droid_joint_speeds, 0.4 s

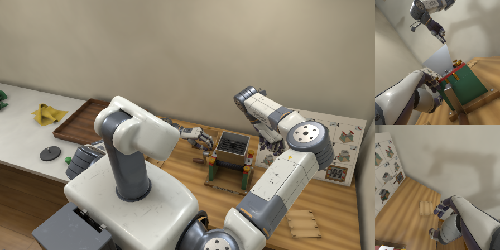R joints 110 12 -112 78 92 -109 145, 586 -120 1026, 0 0 -100, 6 -100 0, 35, tips 15 22 125, 24 72 125, 6 72 126, -10 41 66, -21 39 60. L joints 40 40 -46 62 140 -59 -97, 621 186 834, 23 -65 -72, -23 68 -69, 15, tips 15 -41 123, 21 -71 126, 4 -72 125, -10 -43 56, -21 -42 51. Torso joints 670. Base. Camera -201 -365 1780, 61 49 -63, 60 -80 -3

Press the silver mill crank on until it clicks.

[0.00, 0.00, 0.00, 0.00, 0.00, 0.00, 0.00, 0.63, 0.000, 0.000, 0.000, 0.000, 0.000, 0.000, 0.000, 0.000, 0.000, 0.000, 0.000, 0.000, 0.000, 0.000, 0.000, 0.01, 0.01, 0.01, 0.00, 0.01, -0.06, 0.01, 0.77, -0.001, 0.031, 0.004, 0.005, 0.014, -0.002, 0.005, 0.013, -0.002, 0.001, 0.006, 0.027, 0.000, 0.007, 0.022, 0.000, 0.000, 0.000, 0.000]
